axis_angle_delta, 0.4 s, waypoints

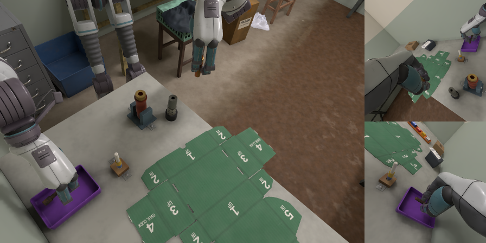R 713 -357 868, 4 -14 -99, 97 25 0, 5, tips 22 42 153, 30 66 155, 6 70 154. L 628 63 1060, 5 -2 -100, -92 39 -5, 3, tips 21 -45 153, 30 -66 154, 5 -70 154. Base. Camera 999 -250 1491, -44 35 -83, 49 86 11

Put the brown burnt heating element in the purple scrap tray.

right position: 0.0 0.0 -3.8; gripper: 0.0; thumb: 0.2 1.1 -0.3; index: -0.1 -0.7 -0.3; middle: 0.0 -0.3 -0.2
left position: 0.0 0.0 0.0; gripper: 0.0; thumb: -0.1 -0.9 -0.3; index: -0.1 0.3 -0.1; middle: 0.1 0.7 -0.3
base: 0.0 0.0 0.0
